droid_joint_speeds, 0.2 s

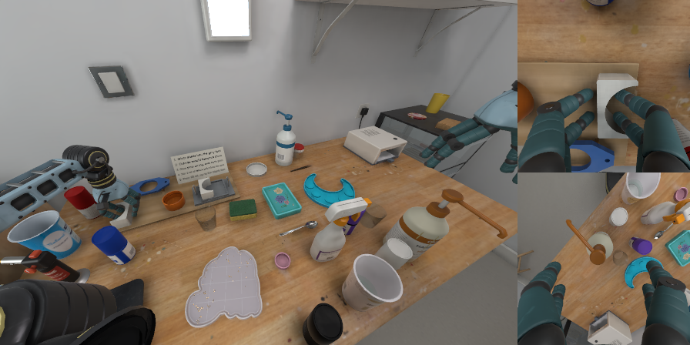R joints 121 31 -99 57 -71 111 118, 548 -243 312, 0 0 -100, 0 100 0, 112, tips 18 -66 131, 19 66 131, -19 66 131, -19 -66 131. L joints 106 109 -107 96 -96 89 122, 301 599 35, 0 0 -100, -71 71 0, 27, tips 19 22 131, 19 -22 131, -19 -21 131, -19 22 131. Torso joints 553. Base. Head 23 39. Camera 132 35 514, 71 30 -63, 39 -92 0

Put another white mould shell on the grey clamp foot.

[0.00, 0.00, 0.00, 0.00, 0.00, 0.00, 0.00, 0.00, 0.000, 0.000, 0.000, 0.000, 0.000, 0.000, 0.000, 0.000, 0.000, 0.000, 0.000, 0.000, 0.00, 0.00, 0.00, 0.00, 0.00, 0.00, 0.00, 0.84, 0.000, -0.010, 0.003, 0.000, 0.013, 0.000, 0.000, 0.012, 0.000, 0.000, -0.009, 0.003, 0.000, 0.000, 0.000, 0.00, 0.00, 0.00]
